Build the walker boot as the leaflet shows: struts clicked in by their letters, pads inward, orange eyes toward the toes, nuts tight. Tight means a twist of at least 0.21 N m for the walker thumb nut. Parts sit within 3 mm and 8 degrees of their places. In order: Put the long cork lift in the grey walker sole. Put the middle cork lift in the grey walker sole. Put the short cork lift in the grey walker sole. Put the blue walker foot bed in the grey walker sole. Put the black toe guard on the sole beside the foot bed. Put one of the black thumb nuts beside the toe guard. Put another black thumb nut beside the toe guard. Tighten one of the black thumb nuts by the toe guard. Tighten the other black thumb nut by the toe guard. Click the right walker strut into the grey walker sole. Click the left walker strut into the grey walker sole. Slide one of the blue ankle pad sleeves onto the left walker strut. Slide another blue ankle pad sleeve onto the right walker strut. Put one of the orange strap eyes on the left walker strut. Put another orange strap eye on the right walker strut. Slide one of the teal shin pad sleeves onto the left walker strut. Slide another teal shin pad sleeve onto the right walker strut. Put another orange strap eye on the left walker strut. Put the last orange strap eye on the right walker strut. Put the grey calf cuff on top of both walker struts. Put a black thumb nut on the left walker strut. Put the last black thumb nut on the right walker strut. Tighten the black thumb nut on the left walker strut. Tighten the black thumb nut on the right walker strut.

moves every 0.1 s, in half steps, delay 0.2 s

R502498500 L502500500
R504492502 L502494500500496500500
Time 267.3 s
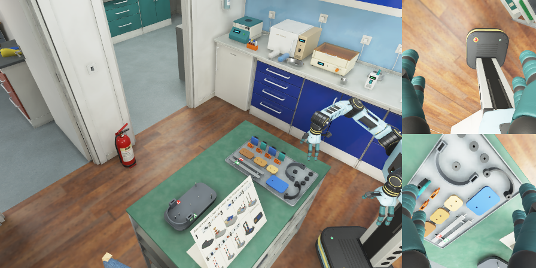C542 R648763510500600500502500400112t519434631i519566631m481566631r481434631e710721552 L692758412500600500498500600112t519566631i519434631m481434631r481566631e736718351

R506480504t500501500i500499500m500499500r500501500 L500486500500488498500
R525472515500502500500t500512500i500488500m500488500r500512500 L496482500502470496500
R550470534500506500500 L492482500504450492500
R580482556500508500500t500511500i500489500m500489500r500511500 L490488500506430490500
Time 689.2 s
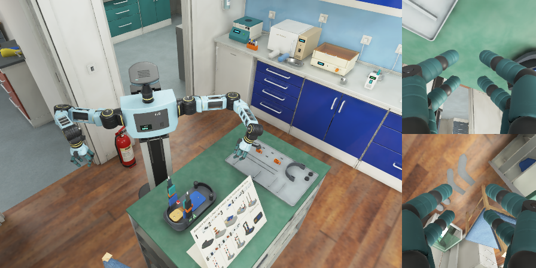C542 R337769490500600500600500502037t519473632i519527631m481527631r481473631e296732552 L555786523467594505483499402022t519519631i519481631m481481631r481519631e545737592

Re498508498 L587540610502540500500e493512530
L587540610502540500500
L587542610502540500500
L587542610500540498500
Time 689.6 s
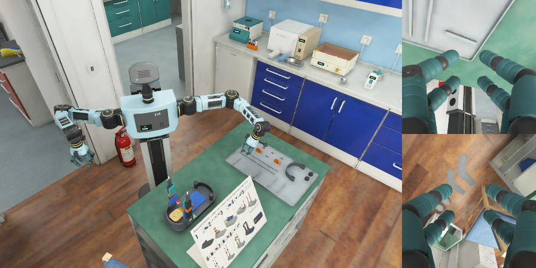C542 R337769490500600500600500502037t519473632i519527631m481527631r481473631e296733552 L569793541469594512461499408022t519519631i519481631m481481631r481519631e543738597

L587544610500540498500
L581548602502538498500
L570558589502534498500
L553562567502526498500
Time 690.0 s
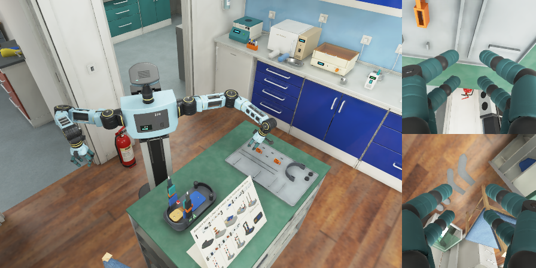C542 R337769490500600500600500502037t519473632i519527631m481527631r481473631e296733552 L582799556471594518444499417022t519519631i519481631m481481631r481519631e543739599

L532556542
L515540523500508496500
L506522508
L500508504500502498500
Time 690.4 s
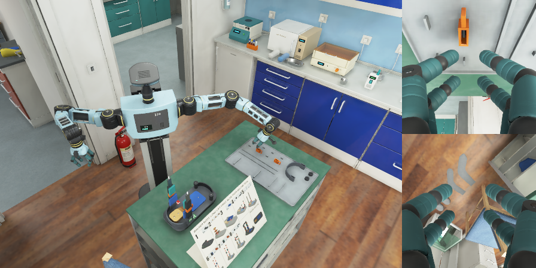C542 R337769490500600500600500502037t519473632i519527631m481527631r481473631e296733552 L592809569474594523432499427022t519519631i519481631m481481631r481519631e544739596

hold
hold
hold
hold
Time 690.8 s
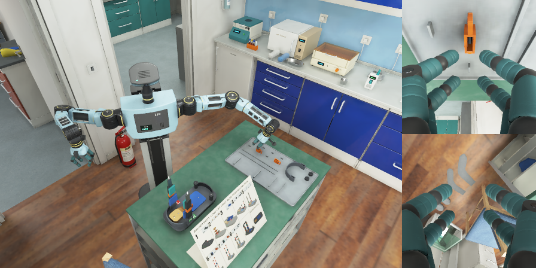C542 R337769490500600500600500502037t519473632i519527631m481527631r481473631e296733552 L592811569475594523431500428022t519519631i519481631m481481631r481519631e544739596

hold
L496498500
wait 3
L498506500
L498514502
L498528502
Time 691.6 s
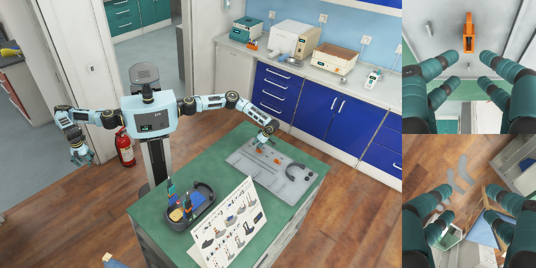C542 R337769490500600500600500502037t519473632i519527631m481527631r481473631e296733552 L592811569475594523431500428022t519519631i519481631m481481631r481519631e544739596

L498536502
L498536502
L498528502
L498516502
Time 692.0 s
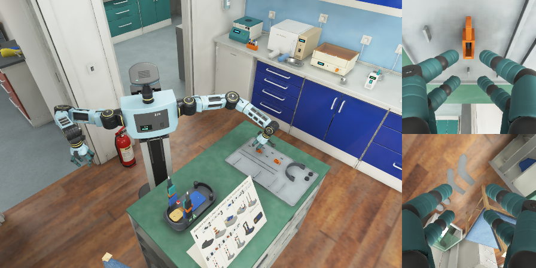C542 R337769490500600500600500502037t519473632i519527631m481527631r481473631e296733552 L592815569475594524431500428022t519519631i519481631m481481631r481519631e544740595

hold
hold
Lt500495500i500504500m500505500r500495500
hold
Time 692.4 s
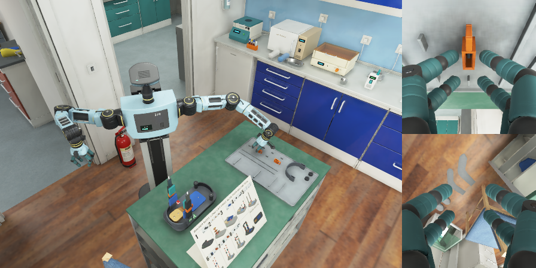C542 R337769490500600500600500502037t519473632i519527631m481527631r481473631e296733552 L592819569475594524431500428022t519519631i519481631m481481631r481519631e544740594

Lt500495500i500505500m500505500r500494500
Lt500495500i500505500m500505500r500494500
Lt500495500i500505500m500505500r500495500
Lt500497500i500502500m500505500r500494500
